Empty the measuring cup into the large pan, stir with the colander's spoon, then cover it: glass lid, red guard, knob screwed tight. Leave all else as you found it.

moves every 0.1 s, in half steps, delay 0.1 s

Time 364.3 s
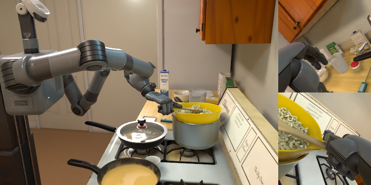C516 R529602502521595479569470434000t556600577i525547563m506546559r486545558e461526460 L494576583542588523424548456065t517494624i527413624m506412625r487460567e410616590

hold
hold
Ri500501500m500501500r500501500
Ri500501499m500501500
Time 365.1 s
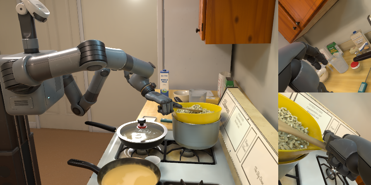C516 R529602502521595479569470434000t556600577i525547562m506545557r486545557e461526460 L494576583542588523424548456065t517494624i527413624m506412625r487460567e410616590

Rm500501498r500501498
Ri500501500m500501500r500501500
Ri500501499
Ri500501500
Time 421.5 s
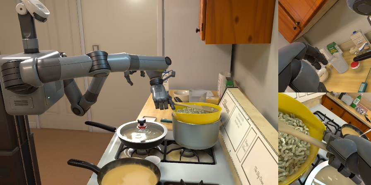C516 R528603525515599506496507400000t557600578i525545558m506544553r486542548e460538488 L494576583542588523424548456065t517494624i527413624m506412625r487460567e410616590

hold
hold
hold
hold
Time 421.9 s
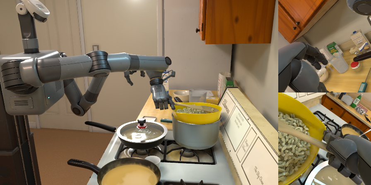C516 R528603525515599506496507400000t557600578i525545558m506544553r486542547e460538488 L494576583542588523424548456065t517494624i527413624m506412625r487460567e410616590

hold
hold
hold
hold
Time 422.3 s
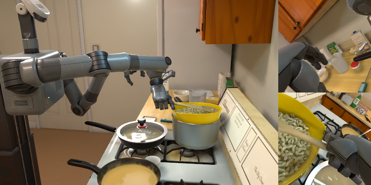C516 R528603525515599506496507400000t557600578i525545558m506544553r486542547e460538488 L494576583542588523424548456065t517494624i527413624m506412625r487460567e410616590

hold
hold
hold
hold
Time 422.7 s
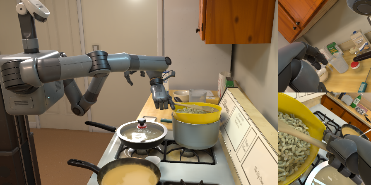C516 R528603525515599506496507400000t557600578i525545558m506544553r486542547e460538488 L494576583542588523424548456065t517494624i527413624m506412625r487460567e410616590

hold
hold
hold
hold
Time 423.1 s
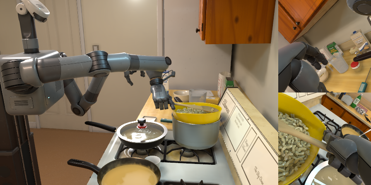C516 R528603525515599506496507400000t557600578i525545558m506544553r486542547e460538488 L494576583542588523424548456065t517494624i527413624m506412625r487460567e410616590

hold
hold
hold
hold
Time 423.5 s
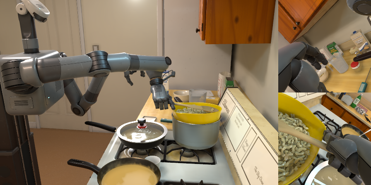C516 R528603525515599506496507400000t557600578i525545558m506544553r486542547e460538488 L494576583542588523424548456065t517494624i527413624m506412625r487460567e410616590

hold
hold
hold
hold
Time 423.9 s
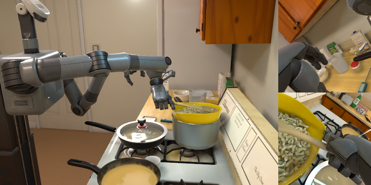C516 R528603525515599506496507400000t557600578i525545558m506544553r486542547e460538488 L494576583542588523424548456065t517494624i527413624m506412625r487460567e410616590

hold
hold
hold
hold
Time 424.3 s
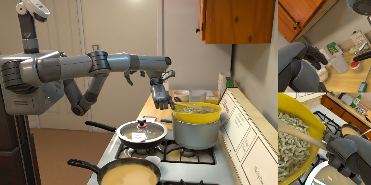C516 R528603525515599506496507400000t557600578i525545558m506544553r486542547e460538488 L494576583542588523424548456065t517494624i527413624m506412625r487460567e410616590

hold
hold
hold
hold
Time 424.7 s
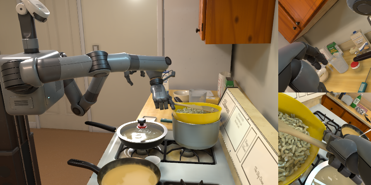C516 R528603525515599506496507400000t557600578i525545558m506544553r486542547e460538488 L494576583542588523424548456065t517494624i527413624m506412625r487460567e410616590

hold
hold
hold
hold
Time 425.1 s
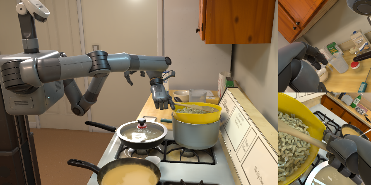C516 R528603525515599506496507400000t557600578i525545558m506544553r486542547e460538488 L494576583542588523424548456065t517494624i527413624m506412625r487460567e410616590

hold
hold
hold
hold
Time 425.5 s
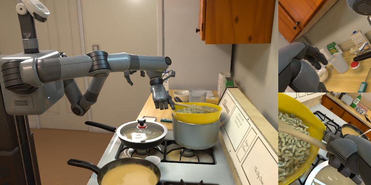C516 R528603525515599506496507400000t557600578i525545558m506544553r486542547e460538488 L494576583542588523424548456065t517494624i527413624m506412625r487460567e410616590

hold
hold
hold
R498494494500496500500
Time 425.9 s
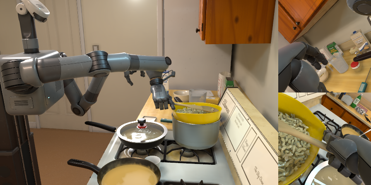C516 R528603525515599506496507400000t557600578i525545558m506544553r486542547e460538488 L494576583542588523424548456065t517494624i527413624m506412625r487460567e410616590

R495490485497492503500
R493482474495484507500
R494476463494478508500
R498474452491470508500i500501500m500501501r500501502
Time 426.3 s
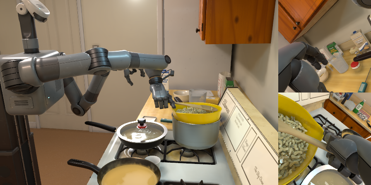C516 R527600521512599505505505400000t557600578i525545558m506544553r486542547e461535483 L494576583542588523424548456065t517494624i527413624m506412625r487460567e410616590

R503474442488464508500
R509476434484458506500m500501500r500501501
R516480430483454504500m500501500r500501500
R519484428484454503500i500501498m500502499r500501498
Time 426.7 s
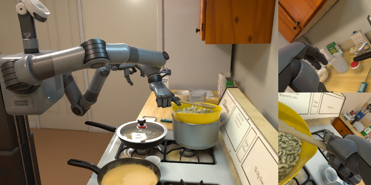C516 R529595507507600497534495406000t557600578i525545558m506544554r486542550e461526470 L494576583542588523424548456065t517494624i527413624m506412625r487460567e410616590

R522484428486452502500r500501497
R526484432484452500500
R531486438485454497500
R541488449486454496500
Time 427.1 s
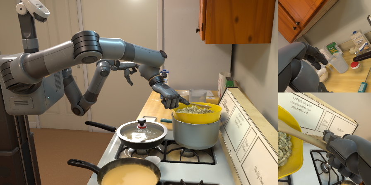C516 R534591491508599488566485426000t557600578i525545557m506543553r486542548e458518455 L494575582542588523424548456065t517494624i527413624m506412625r487460567e410616590

R548490458488454495500
R552492463489454494500
R552494465488456492500
R549494468491460492500
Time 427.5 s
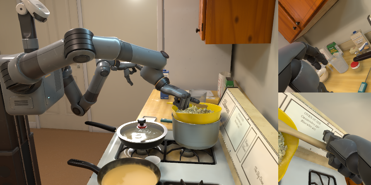C516 R545589482518597482586476456000t557600578i525545557m506543553r486542548e455516445 L494576583542588523424548456065t517494624i527413624m506412625r487460567e410616590

R542494475492466494500
R530496479495476494500
R519498489499486496500
R509498495500494497500
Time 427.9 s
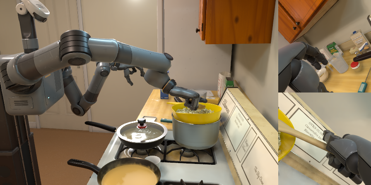C516 R553588476526595481593470478000t557600578i525545557m506543553r486542548e453517439 L494575582542588523424548456065t517494624i527413624m506412625r487460567e410616590

hold
hold
hold
hold
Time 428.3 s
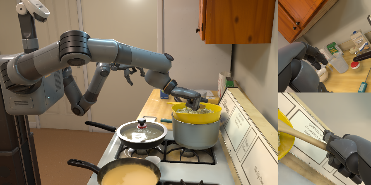C516 R554588476527595481593470479000t557600578i525545557m506543553r486542548e453518439 L494576583542588523424548456065t517494624i527413624m506412625r487460567e410616590

hold
hold
hold
hold
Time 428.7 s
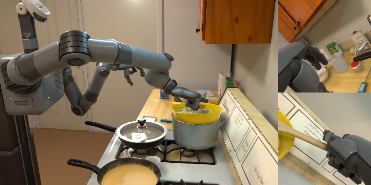C516 R554588476527595481593470479000t557600578i525545557m506543553r486542548e453518439 L494576583542588523424548456065t517494624i527413624m506412625r487460567e410616590

hold
hold
hold
hold
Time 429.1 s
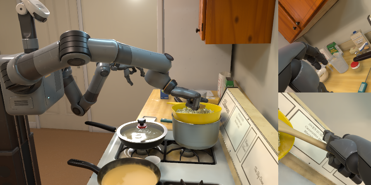C516 R554588476527595481593470479000t557600578i525545557m506543553r486542548e453518439 L494576583542588523424548456065t517494624i527413624m506412625r487460567e410616590

hold
hold
hold
hold
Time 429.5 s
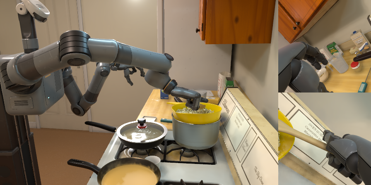C516 R554588476527595481593470479000t557600578i525545557m506543553r486542548e453518439 L494576583542588523424548456065t517494624i527413624m506412625r487460567e410616590

hold
hold
hold
hold
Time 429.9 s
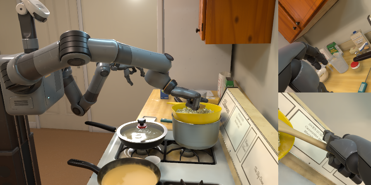C516 R554588476527595481593470479000t557600578i525545557m506543553r486542548e453518439 L494576583542588523424548456065t517494624i527413624m506412625r487460567e410616590

hold
hold
hold
hold
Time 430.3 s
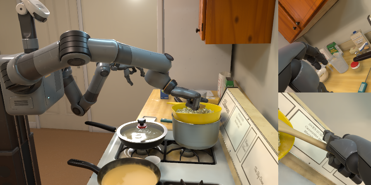C516 R554588476527595481593470479000t557600578i525545557m506543553r486542548e453518439 L494576583542588523424548456065t517494624i527413624m506412625r487460567e410616590

R500504500
R500510500
R500518500
R500524500503498500500
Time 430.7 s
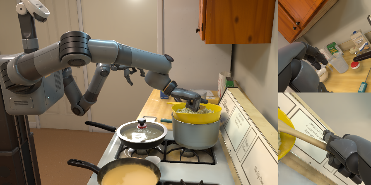C516 R554590476527595481593470479000t557600578i525545557m506543553r486542548e453518439 L494575583542588523424548456065t517494624i527413624m506412625r487460567e410616590

R500528500
R499530498
R497524500502500499500t501499500
R500516500t504498501
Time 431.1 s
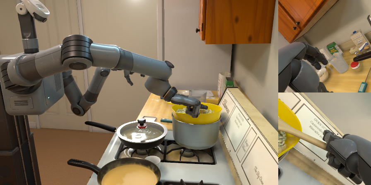C516 R554596476527595483593470479000t557600578i525545557m506543553r486542548e454521439 L494575583542588523424548456065t517494624i527413624m506412625r487460567e410616590

R500510500t507497501
Rt509496501i500501500m500501501r500501501
R500502500m500501500
hold
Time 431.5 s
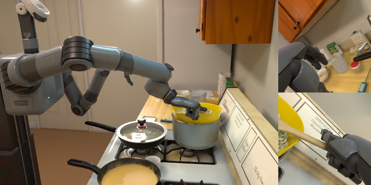C516 R554598476527595483593469479000t563597579i525545557m506543553r486542548e454522439 L494575583542588523424548456065t517494624i527413624m506412625r487460567e410616590

Ri500501500m500501501r500501501
Ri500501499m500502500r500501497
Rt501499501
hold
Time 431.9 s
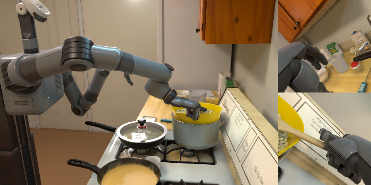C516 R554598476527595483593470479000t566596579i525544558m506543554r486542549e455522439 L494575583542588523424548456065t517494624i527413624m506412625r487460567e410616590

hold
hold
hold
hold
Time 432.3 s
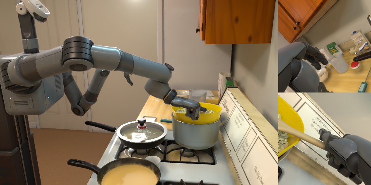C516 R554598476527595483593470479000t566595579i525544557m506543553r486541547e455522439 L494575583542588523424548456065t517494624i527413624m506412625r487460567e410616590

hold
hold
hold
hold
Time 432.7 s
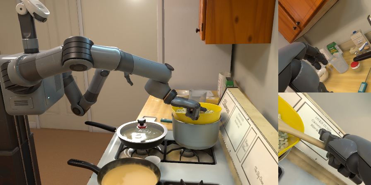C516 R554598476527595483593470479000t566595579i525544557m506543553r486541547e455522439 L494575583542588523424548456065t517494624i527413624m506412625r487460567e410616590

hold
hold
hold
hold
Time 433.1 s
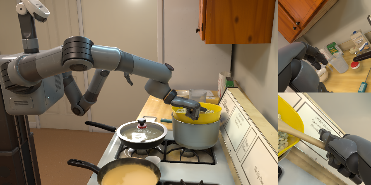C516 R554598476527595483593470479000t566595579i525544557m506543553r486541547e455522439 L494575583542588523424548456065t517494624i527413624m506412625r487460567e410616590

hold
hold
hold
hold
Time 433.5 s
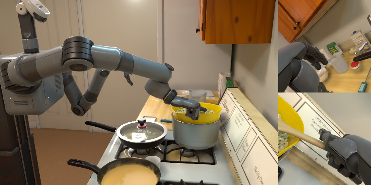C516 R554598476527595483593470479000t566595579i525544557m506543553r486541547e455522439 L494575583542588523424548456065t517494624i527413624m506412625r487460567e410616590

hold
hold
hold
hold
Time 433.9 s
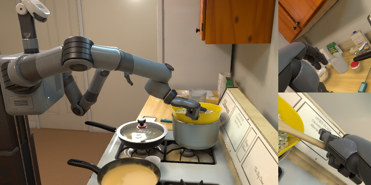C516 R554598476527595483593470479000t566595579i525544557m506543553r486541547e455522439 L494575583542588523424548456065t517494624i527413624m506412625r487460567e410616590

R498498501i500501498m500501498
R498496501i500500508m500499510r500497510
Ri500509531m500506535r501502533
Ri501529544m500532554r499525552
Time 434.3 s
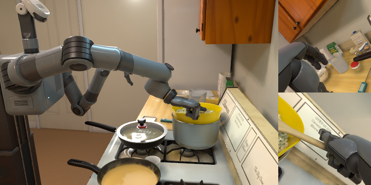C516 R554597476527595483593470479000t566595579i525543561m506542558r487539552e454522439 L494576583542588523424548456065t517494624i527413624m506412625r487460567e410616590

Ri502534536m500541546r498538546
Ri502526517r498533526
Ri501512505m500517506
Ri501507502m500507501r499509502
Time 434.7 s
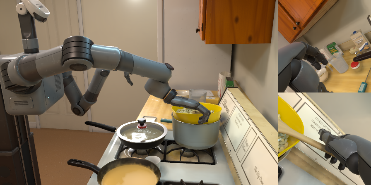C516 R554597476527595483593470479000t566595580i527575603m506580610r485573604e454522439 L494576583542588523424548456065t517494624i527413624m506412625r487460567e410616590

hold
hold
Rm500501500r500501500
hold
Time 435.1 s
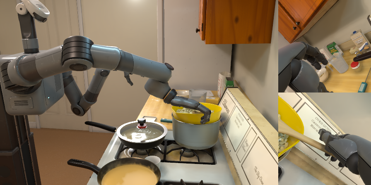C516 R554597476527595483593470479000t566595580i527581605m506584611r484579605e454522439 L494575583542588523424548456065t517494624i527413624m506412625r487460567e410616590

hold
hold
hold
hold
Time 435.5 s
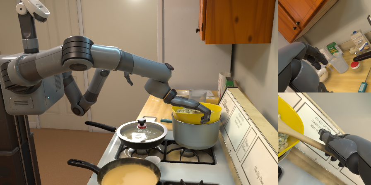C516 R554597476527595483593470479000t566595580i527581605m506585611r484579605e454522439 L494575583542588523424548456065t517494624i527413624m506412625r487460567e410616590

hold
hold
hold
hold
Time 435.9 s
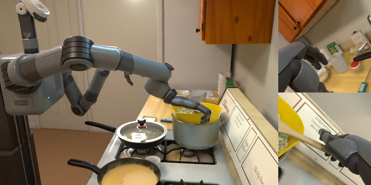C516 R554597476527595483593470479000t566595580i527581605m506585611r484579605e454522439 L494575583542588523424548456065t517494624i527413624m506412625r487460567e410616590

hold
hold
hold
hold
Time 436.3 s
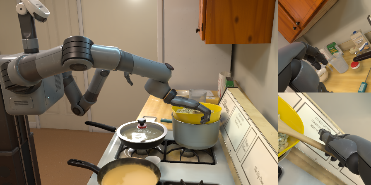C516 R554597476527595483593470479000t566595580i527581605m506585611r484579605e454522439 L494575583542588523424548456065t517494624i527413624m506412625r487460567e410616590

hold
hold
hold
hold
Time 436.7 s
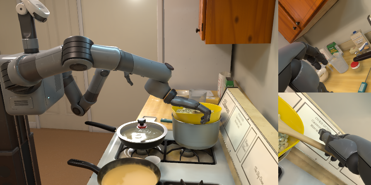C516 R554597476527595483593470479000t566595580i527581605m506585611r484579605e454522439 L494575583542588523424548456065t517494624i527413624m506412625r487460567e410616590

hold
hold
hold
hold
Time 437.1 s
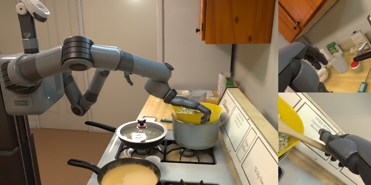C516 R554597476527595483593470479000t566595580i527581605m506585611r484579605e454522439 L494575583542588523424548456065t517494624i527413624m506412625r487460567e410616590

hold
hold
hold
hold
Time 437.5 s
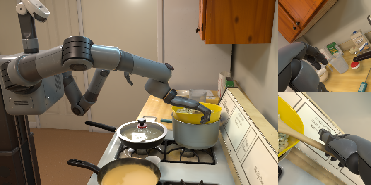C516 R554597476527595483593470479000t566595580i527581605m506585611r484579605e454522439 L494575583542588523424548456065t517494624i527413624m506412625r487460567e410616590

hold
hold
hold
hold
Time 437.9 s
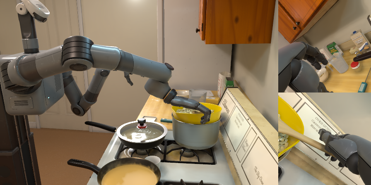C516 R554597476527595483593470479000t566595580i527581605m506585611r484579605e454522439 L494575583542588523424548456065t517494624i527413624m506412625r487460567e410616590

hold
hold
hold
hold
